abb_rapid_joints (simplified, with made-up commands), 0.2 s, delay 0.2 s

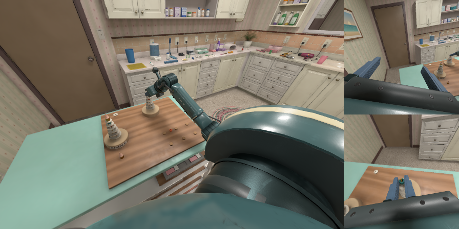R joints 32 34 -3 93 -142 70 -2, 630 -370 1019, 80 10 -60, 12 -99 0, 15. L joints -3 58 69 136 -84 72 -14, 338 367 1315, 93 -35 -7, -35 -86 -38, 110. Torso joints 424. Base. Head -43 40. Camera 91 -58 1362, 56 -52 -64, -68 -73 0
T_ROB_R: MoveAbsJ [32.2,34.1,-3.1,93.3,-141.7,69.6,-1.6], v10, fine, tool0;
T_ROB_R: g_MoveTo 14.9;
T_ROB_L: MoveAbsJ [-2.7,57.9,68.9,136.0,-84.2,72.3,-13.6], v10, fine, tool0;
T_ROB_L: g_MoveTo 110.0;
Set_torso [424.4];
Set_base [0.0,0.0,0.0];
Set_head [-43.1,40.0];

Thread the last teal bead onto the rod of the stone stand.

T_ROB_R: MoveAbsJ [31.3,33.9,-3.1,93.0,-141.8,68.5,-1.9], v20, fine, tool0;
T_ROB_R: g_MoveTo 28.0;
Set_base [-0.1,-0.1,0.0];
